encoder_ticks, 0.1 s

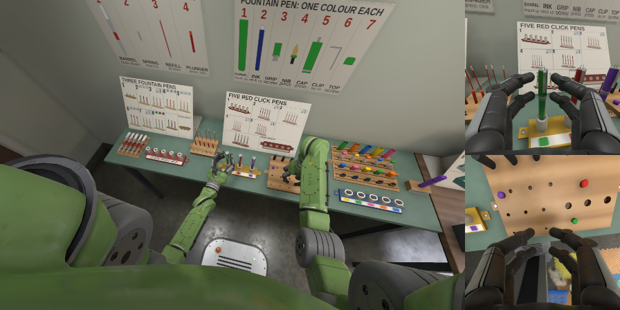R joints -1 -15 54 61 137 124 -125, 476 -186 88, -1 0 -100, -12 -99 0, 22, tips 18 -19 147, 18 19 146, -18 18 147, -18 -18 147. L joints -7 -16 -5 87 -10 27 87, 518 137 102, 99 -15 -2, -15 -99 0, 25, tips 18 20 147, 18 -21 146, -18 -20 146, -18 20 147. Torso joints 806. Base. Camera 99 15 840, 51 11 -85, 22 -98 0
2031,1874,2667,2737,3606,3460,627,22,18,-19,147,18,19,146,-18,18,147,-18,-18,147,1967,1863,1992,3043,1930,2350,3033,25,18,20,147,18,-21,146,-18,-20,146,-18,20,147,806,0,0,2048

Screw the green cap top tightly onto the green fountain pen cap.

2055,1867,2663,2732,3619,3434,607,22,18,-19,147,18,19,147,-18,19,147,-18,-19,147,1967,1863,1992,3043,1932,2350,3031,25,18,20,147,18,-21,146,-18,-20,147,-18,20,147,806,0,0,2048
